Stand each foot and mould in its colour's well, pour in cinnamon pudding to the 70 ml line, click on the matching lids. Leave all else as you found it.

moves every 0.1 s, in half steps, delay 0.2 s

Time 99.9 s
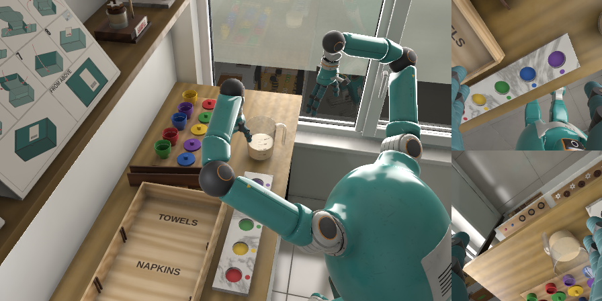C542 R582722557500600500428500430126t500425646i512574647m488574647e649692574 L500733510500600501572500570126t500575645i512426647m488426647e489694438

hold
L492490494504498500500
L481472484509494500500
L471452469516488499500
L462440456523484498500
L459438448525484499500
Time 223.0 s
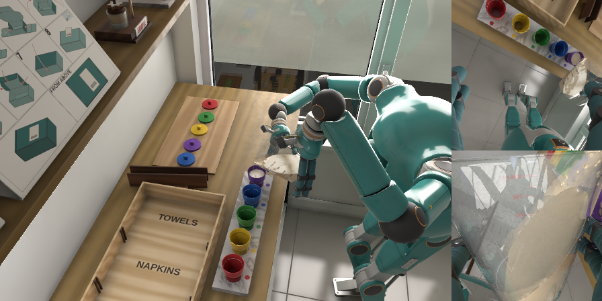C542 R544757521500515401441580512109t500437646i512565647m488561647e599754630 L538689443478596519481476595126t500575645i512426647m488426647e591684394

hold
hold
R501498498
R498496490
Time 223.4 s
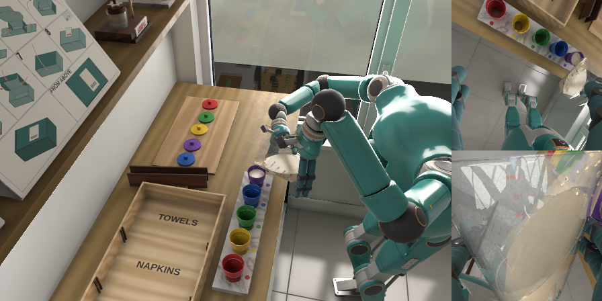C542 R544757521500515401441580512109t500437646i512565647m488561647e599754630 L538689443478596519481476595126t500575645i512426647m488426647e591684394

R496492478
R490490463
R486490452
R486492443
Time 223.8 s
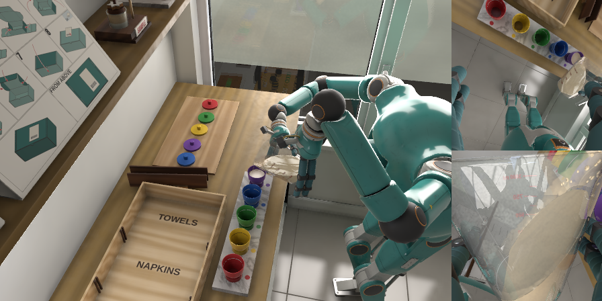C542 R542756515501515401441580512109t500437646i512565647m488561647e596754627 L538689443478596519481476595126t500575645i512426647m488426647e591684394

R485496441
R486500443
R486504448
R491504461
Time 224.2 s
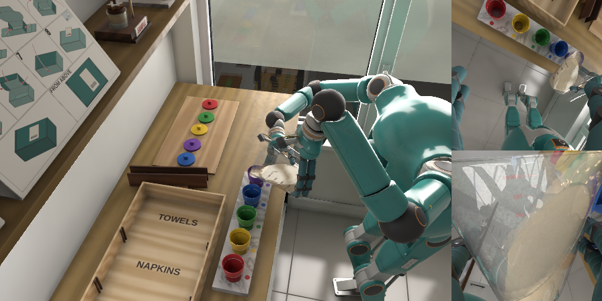C542 R540756504501515401441580512109t500437646i512565647m488561647e587755619 L538689443478596519481477595126t500575645i512426647m488426647e591684394

R493502474t500523501m500474502
R497500487
R500500496
hold
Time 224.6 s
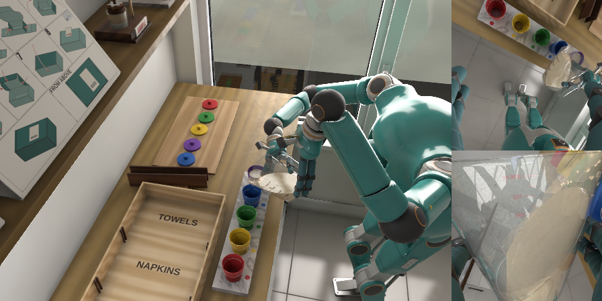C542 R538757497501515401441580512109t500437646i512565647m488561647e583756614 L538689443478596519481476595126t500575645i512426647m488426647e591684394

hold
hold
hold
hold
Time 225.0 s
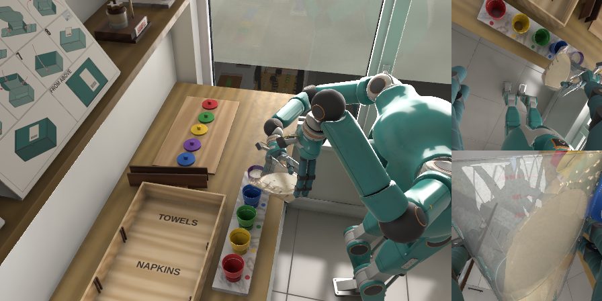C542 R538757497501515401441580512109t500437646i512564647m488560647e583756614 L538689443478596519481476595126t500575645i512426647m488426647e591684394

hold
hold
R504508500500500491500
R509516500498500483500
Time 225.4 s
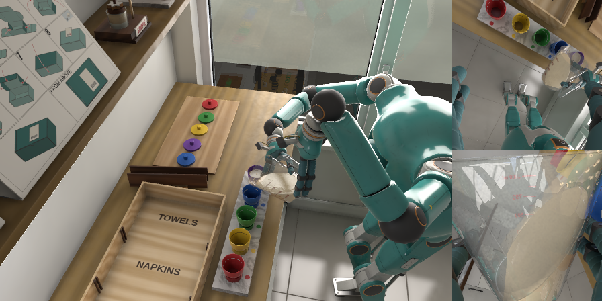C542 R538757497501515401442581512109t500437646i512564647m488560647e583756614 L538689443478596519481476595126t500575645i512426647m488426647e591684394

R511508501498500483500
R509494500499500488500e499488506
R507492499501500494500e496486507
Re498494504
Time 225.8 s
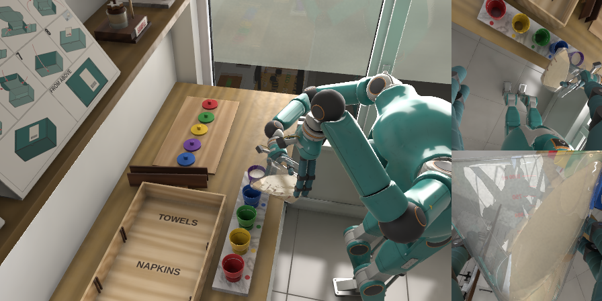C542 R540759497502514401451586511109t500437646i512564647m488560647e584757615 L538688443478596519481476595126t500575645i512426647m488426647e591684394

R502498501499500497500
hold
hold
R500498500
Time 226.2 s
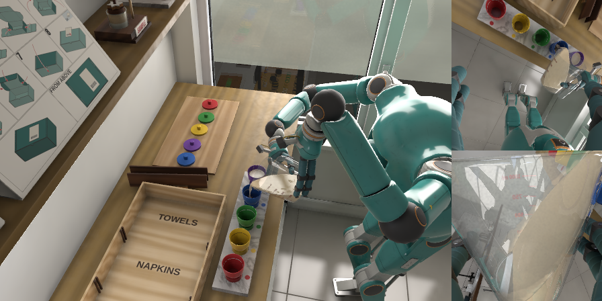C542 R540758497502514401452587511109t500437646i512564647m488560647e584756615 L538689443478596519481476595126t500575645i512426647m488426647e591684394

hold
hold
R500496500499500497500
hold
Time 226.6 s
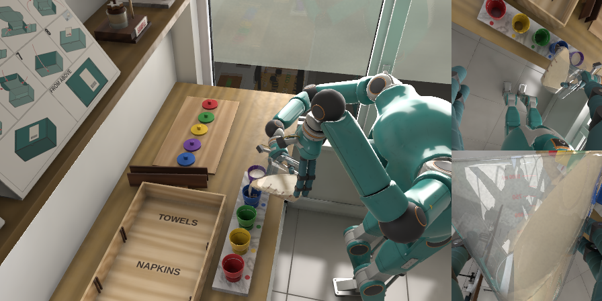C542 R540758497502514401452587511109t500437646i512564647m488560647e584756615 L538689443478596519481476595126t500575645i512426647m488426647e591684394

hold
hold
R500498500501500498500
hold
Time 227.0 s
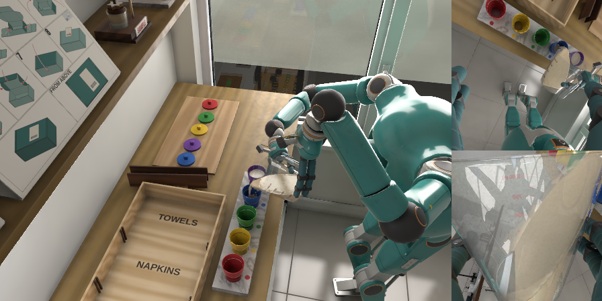C542 R540758497503514401453588511109t500437646i512564647m488560647e584756615 L538689443478596519481476595126t500575645i512426647m488426647e591684394

hold
R499498502
hold
hold
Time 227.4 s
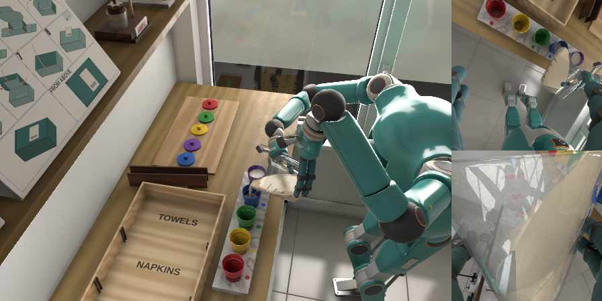C542 R540758497503514401454588511109t500437646i512564647m488560647e584756615 L538689443478596519481476595126t500575645i512426647m488426647e591684394

hold
hold
hold
hold
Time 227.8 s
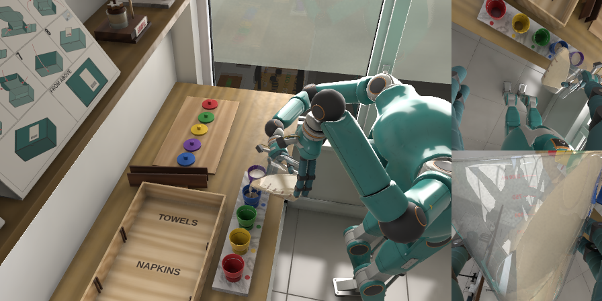C542 R540758497503514401454588511109t500437646i512564647m488560647e584756615 L538689443478596519481476595126t500575645i512426647m488426647e591684394

hold
hold
hold
hold
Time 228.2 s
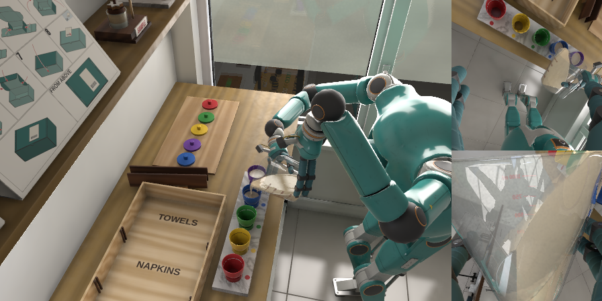C542 R540758497503514401454588511109t500437646i512564647m488560647e584756615 L538689443478596519481476595126t500575645i512426647m488426647e591684394

hold
hold
hold
hold
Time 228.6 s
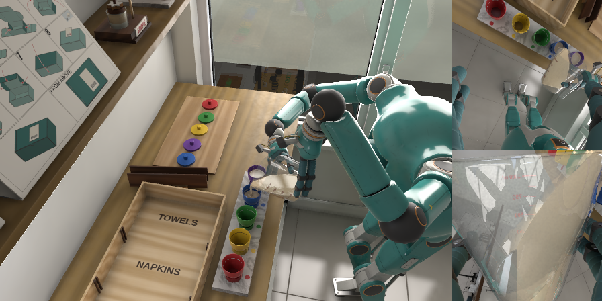C542 R540758497503514401454588511109t500437646i512564647m488560647e584756615 L538689443478596519481476595126t500575645i512426647m488426647e591684394

hold
hold
hold
hold
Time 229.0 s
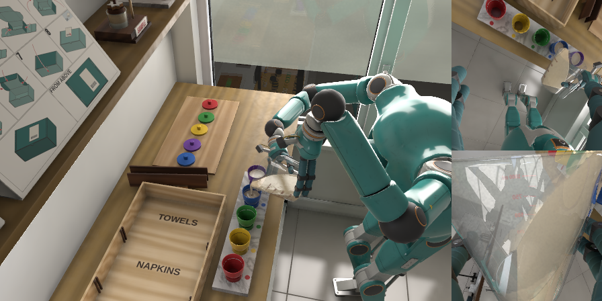C542 R540758497503514401454588511109t500437646i512564647m488560647e584756615 L538689443478596519481476595126t500575645i512426647m488426647e591684394

hold
hold
hold
hold
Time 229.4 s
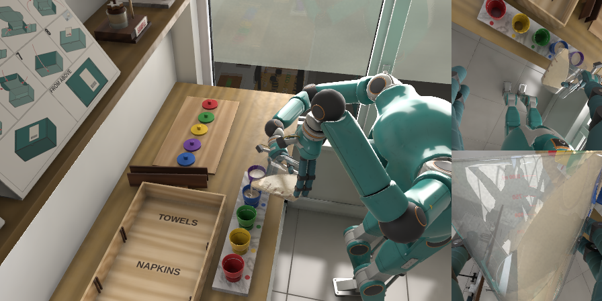C542 R540758497503514401454588511109t500437646i512564647m488560647e584756615 L538689443478596519481476595126t500575645i512426647m488426647e591684394

hold
hold
hold
hold
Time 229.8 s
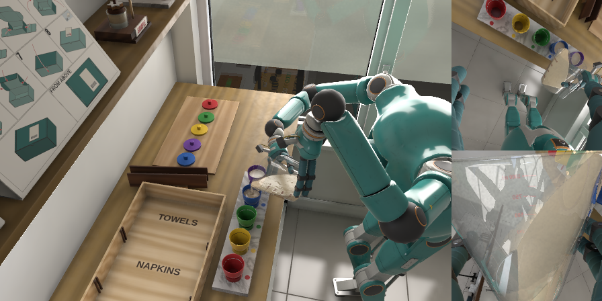C542 R540758497503514401454588511109t500437646i512564647m488560647e584756615 L538689443478596519481476595126t500575645i512426647m488426647e591684394

hold
hold
hold
hold
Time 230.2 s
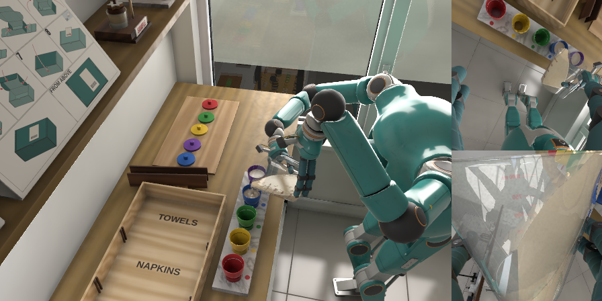C542 R540758497503514401454588511109t500437646i512564647m488560647e584756615 L538689443478596519481476595126t500575645i512426647m488426647e591684394

hold
hold
hold
hold
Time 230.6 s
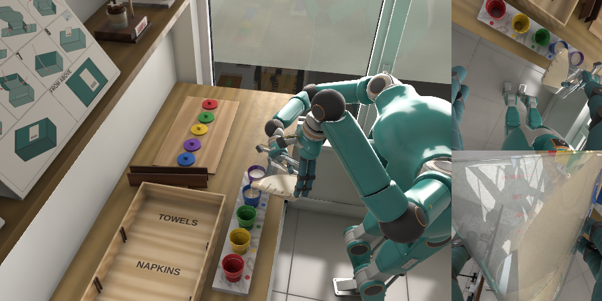C542 R540758497503514401454588511109t500437646i512564647m488560647e584756615 L538689443478596519481476595126t500575645i512426647m488426647e591684394

hold
hold
hold
hold
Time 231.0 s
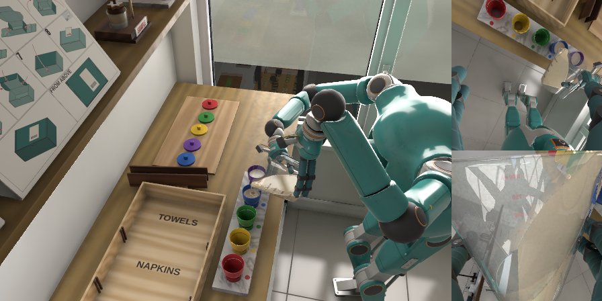C542 R540758497503514401454588511109t500437646i512564647m488560647e584756615 L538689443478596519481476595126t500575645i512426647m488426647e591684394

R500502500499500506500
R498506499501500512500
R494502499501500512500
R490492502501500512500
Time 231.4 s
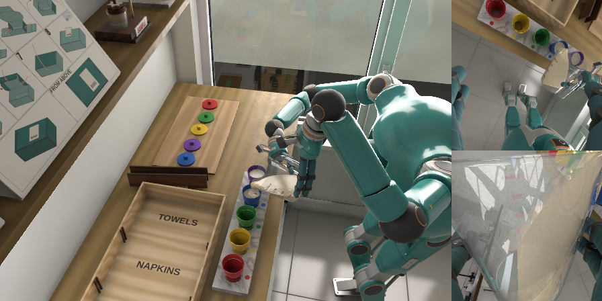C542 R540759497502514401450586511109t500437646i512564647m488560647e584756615 L538689443478596519481476595126t500575645i512426647m488426647e591684394

R493490501
hold
hold
hold
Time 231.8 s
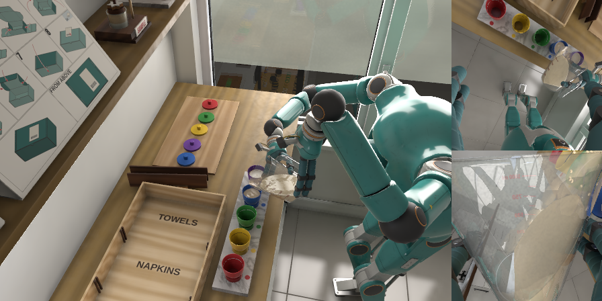C542 R538758497501515401446583512109t500437646i512564647m488560647e583756614 L538689443478596519481476595126t500575645i512426647m488426647e591684394

hold
hold
hold
hold
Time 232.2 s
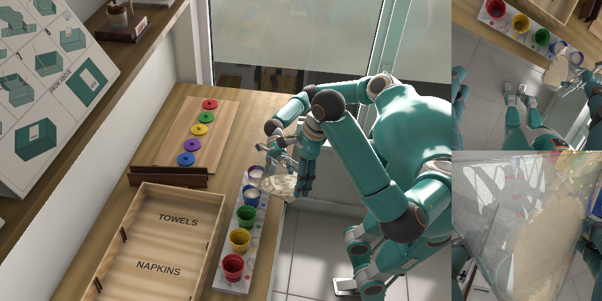C542 R538758497501515401446583512109t500437646i512564647m488560647e583756614 L538689443478596519481476595126t500575645i512426647m488426647e591684394

hold
R497496489
R493492478
R491490464
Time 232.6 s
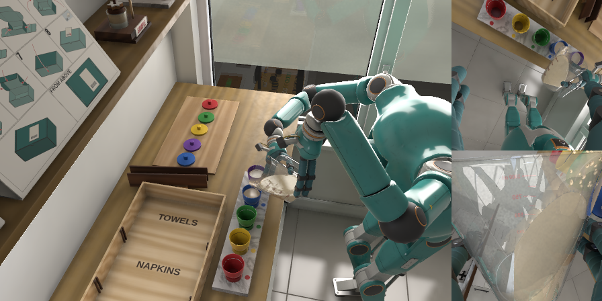C542 R538758496501515401446583512109t500437646i512564647m488560647e583756614 L538689443478596519481476595126t500575645i512426647m488426647e591684394

R490490454
R488490444
R485494441
R486498443
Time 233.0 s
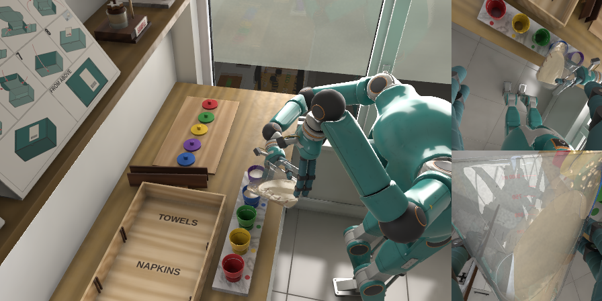C542 R535755485501515401446583512109t500436646i512564647m488560647e577755606 L538689443478596519481476595126t500575645i512426647m488426647e591684394

R488502449
R491504461
R493504474e489498478
R497500487e492496489
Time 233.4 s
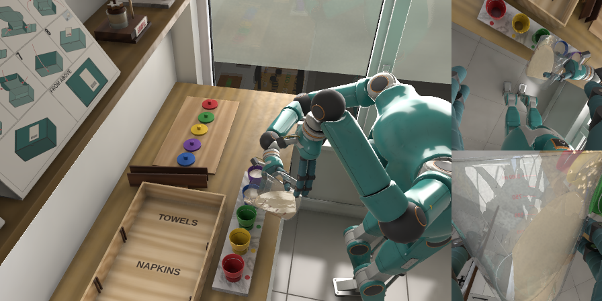C542 R533756475501515401446583512109t500436646i512564647m488560647e572755597 L538689443478596519481476595126t500575645i512426647m488426647e591684394

Re497496496
hold
R500500500
hold
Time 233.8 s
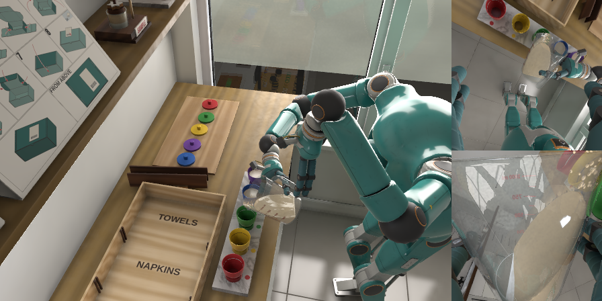C542 R533756473501515401446583512109t500436646i512564647m488560647e571755595 L538688443477596519481476595126t500575645i512426647m488426647e591684394

R500498500
hold
hold
hold
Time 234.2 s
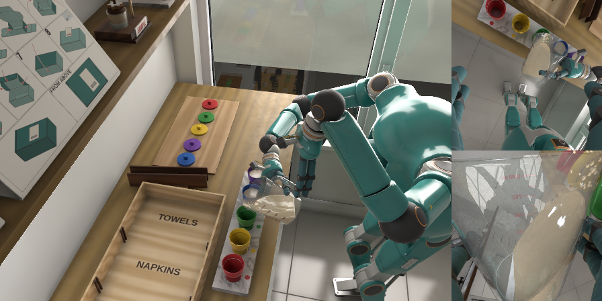C542 R533757473501515401446583512109t500436646i512564647m488560647e571755595 L538689443478596519481476595126t500575645i512426647m488426647e591684393

hold
R504504500498500490500
R509506500498500481500
R510500498498500481500
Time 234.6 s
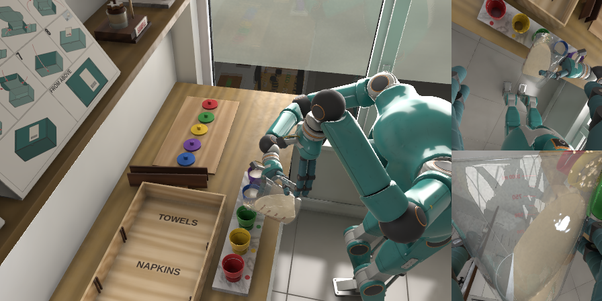C542 R533757473502514401448585511109t500436646i512564647m488560647e571755595 L538689443478596519481476595126t500575645i512426647m488426647e591684393

R508492497499500488500
R505492498499500493500
hold
R500498500
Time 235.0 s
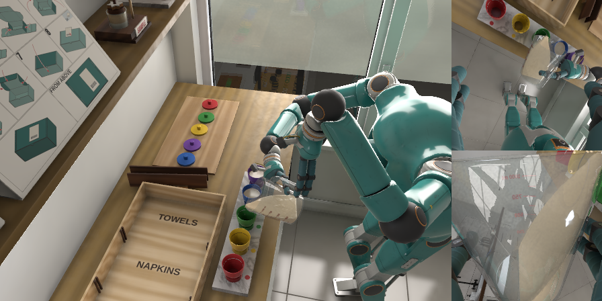C542 R535757473503514401457590511109t500436646i512564647m488560647e571755595 L538689443478596519481476595126t500575645i512426647m488426647e591684394

hold
R501496498
R501496498499500497500
hold
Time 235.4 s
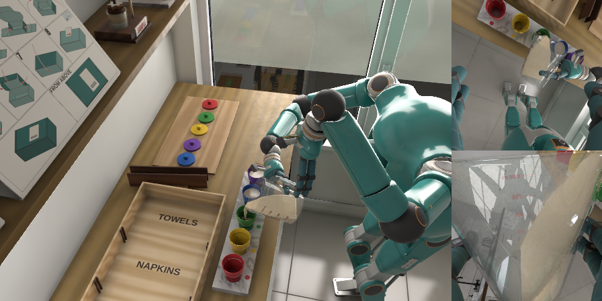C542 R535756473503513401457590511109t500436646i512564647m488560647e571755595 L538689443478596519481476595126t500575645i512426647m488426647e591684393

R499498502
hold
R499498502501500498500
R500498500
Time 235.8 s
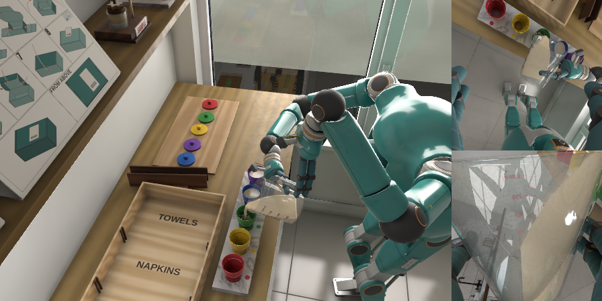C542 R535756473503513401458590511109t500436646i512564647m488560647e571755595 L538689443478596519481476595126t500575645i512426647m488426647e591684393

hold
R500498500498500499500
R500496500499500497500
hold
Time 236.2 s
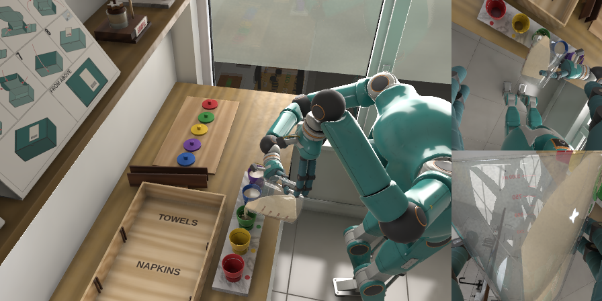C542 R535756473503513401459591511109t500436646i512564647m488560647e571755595 L538689443478596519481476595126t500575645i512426647m488426647e591684393

hold
hold
hold
hold
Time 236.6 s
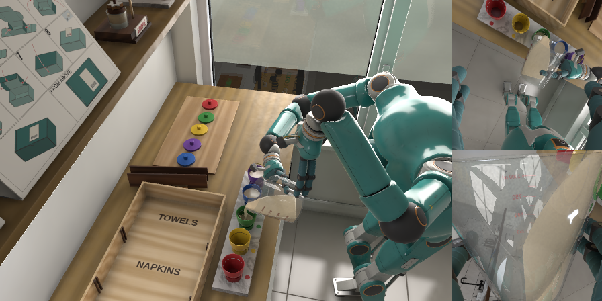C542 R535756473504513401460591511109t500436646i512564647m488560647e571754595 L538689443478596519481476595126t500575645i512426647m488426647e591684393

hold
hold
hold
hold
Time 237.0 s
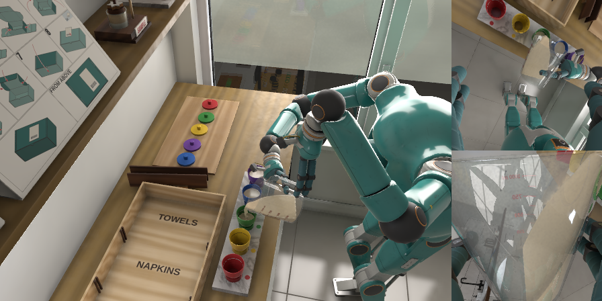C542 R535756473504513401460591511109t500436646i512564647m488560647e571754595 L538689443478596519481476595126t500575645i512426647m488426647e591684393

hold
hold
R500498500
hold
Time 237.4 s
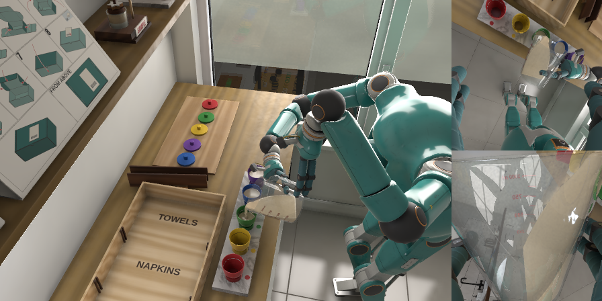C542 R535756473504513401460591511109t500436646i512564647m488560647e571754595 L538689443478596519481476595126t500575645i512426647m488426647e591684393

hold
hold
hold
hold
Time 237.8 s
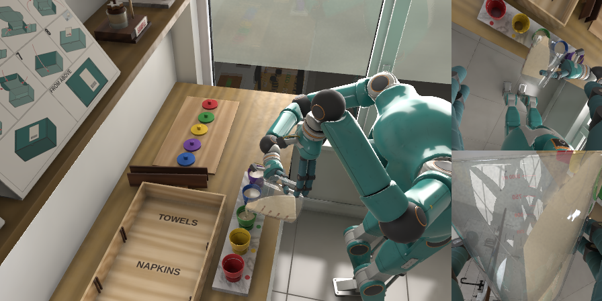C542 R535756473504513401460591511109t500436646i512564647m488560647e571754595 L538689443478596519481476595126t500575645i512426647m488426647e591684393

hold
hold
Rt500525502i500477502m500476502
hold
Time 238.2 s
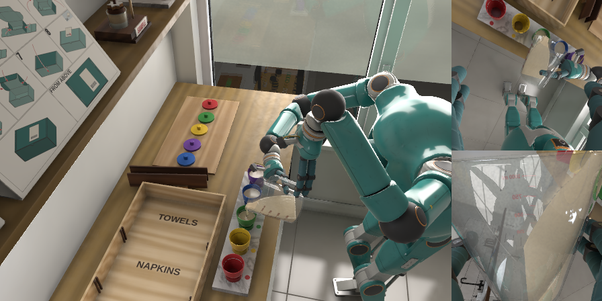C542 R535756473504513401460591511109t500436646i512564647m488560647e571754595 L538689443478596519481476595126t500575645i512426647m488426647e591684393

hold
hold
hold
hold
